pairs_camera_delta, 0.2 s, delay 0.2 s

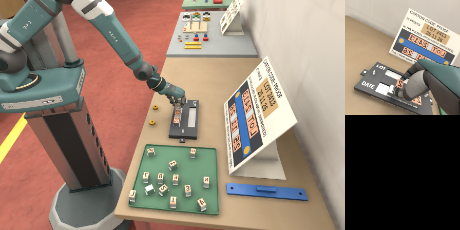R 24 -50 994, 13 57 81, 96 14 -24, 11, tips 16 28 125, 15 64 126, 6 44 70. Base. Camera 671, -5 -77 -63

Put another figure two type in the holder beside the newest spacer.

position x=+7 y=-2 z=+42 rotation rx=-0.3 ry=-2.6 rz=-2.0 grip=-11 thumb thumb_x=+0 thumb_y=+5 thumb_z=-2 index index_x=+0 index_y=-4 index_z=-1 middle middle_x=+0 middle_y=+0 middle_z=+1 | base forward=+0 left=+0 turn_left=+0.0
